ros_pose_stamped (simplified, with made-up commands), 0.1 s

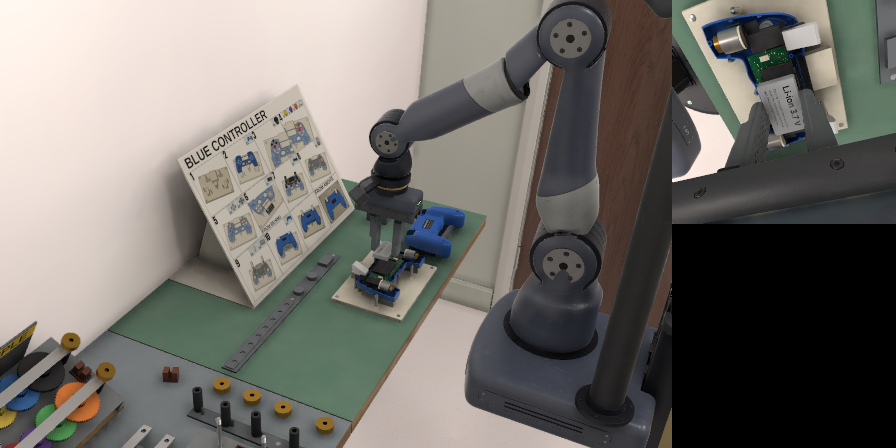R 373 26 84, -1 0 -100, 100 -1 -1, 30. Base. Camera -60 1180 858, 36 -78 -51, -90 -44 4
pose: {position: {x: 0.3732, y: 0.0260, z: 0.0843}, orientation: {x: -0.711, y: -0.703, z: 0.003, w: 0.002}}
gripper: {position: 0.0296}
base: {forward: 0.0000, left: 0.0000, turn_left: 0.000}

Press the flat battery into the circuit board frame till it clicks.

pose: {position: {x: 0.3723, y: 0.0260, z: 0.0736}, orientation: {x: -0.709, y: -0.705, z: 0.003, w: 0.001}}
gripper: {position: 0.0198}
base: {forward: -0.0001, left: 0.0002, turn_left: 0.000}
